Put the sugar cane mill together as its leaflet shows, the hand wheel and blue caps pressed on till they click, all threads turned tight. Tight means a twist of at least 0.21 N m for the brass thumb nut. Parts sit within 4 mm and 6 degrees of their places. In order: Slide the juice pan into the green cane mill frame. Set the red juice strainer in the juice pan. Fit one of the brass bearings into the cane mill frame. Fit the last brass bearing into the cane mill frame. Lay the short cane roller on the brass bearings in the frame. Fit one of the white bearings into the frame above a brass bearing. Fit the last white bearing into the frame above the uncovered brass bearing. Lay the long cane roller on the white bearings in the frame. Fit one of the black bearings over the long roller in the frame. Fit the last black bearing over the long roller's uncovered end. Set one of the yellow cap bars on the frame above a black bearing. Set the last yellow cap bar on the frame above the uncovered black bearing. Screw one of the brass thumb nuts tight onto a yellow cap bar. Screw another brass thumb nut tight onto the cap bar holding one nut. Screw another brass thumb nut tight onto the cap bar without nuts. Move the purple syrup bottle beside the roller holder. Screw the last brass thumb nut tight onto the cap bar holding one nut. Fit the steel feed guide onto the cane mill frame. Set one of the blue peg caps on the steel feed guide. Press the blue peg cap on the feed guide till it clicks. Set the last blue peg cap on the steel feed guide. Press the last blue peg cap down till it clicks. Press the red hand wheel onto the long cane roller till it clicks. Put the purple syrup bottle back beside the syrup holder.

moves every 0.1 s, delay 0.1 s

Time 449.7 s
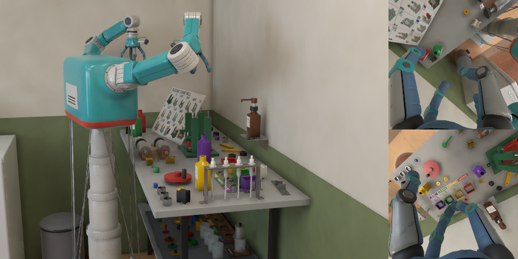C512 R502546790500600500591500542126t500425622i504500622m500578620r495500623e493528727 L419546944500600500537500407026t500520623i565500623m500480623r434500623e361528971

R499483500e499481498 L500483499e498480500
R499491500e499488498 L500491500e497487500
hold
hold
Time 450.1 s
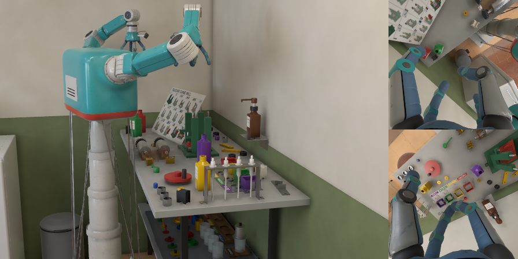C512 R502542790500600500591500542126t500425622i504500622m500578620r495500623e493522727 L419542944500600500537500407026t500520623i565500623m500480623r434500623e361522971

hold
hold
L499498499
R498502500500497501500t500513502i513500501m500485503r488500500
